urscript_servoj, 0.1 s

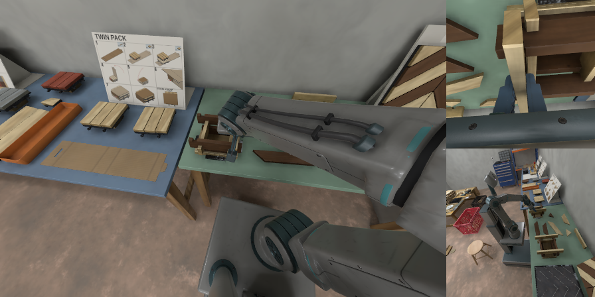R joints -40 -18 8 136 -28 41 60, 333 205 921, 51 6 -86, -11 99 0, 14. Torso joints 320. Base. Camera -8 168 1320, 54 14 -83, 25 -97 0
servoj([-0.7045, -0.3068, 0.1381, 2.3674, -0.4808, 0.7174, 1.0410])
rq_move(223)
set_torso([0.320])
set_base([0.000, 0.000, 0.0000])

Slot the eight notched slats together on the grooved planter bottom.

servoj([-0.6980, -0.2998, 0.1455, 2.3815, -0.4924, 0.6981, 1.0567])
rq_move(255)
set_base([0.000, 0.000, -0.0003])
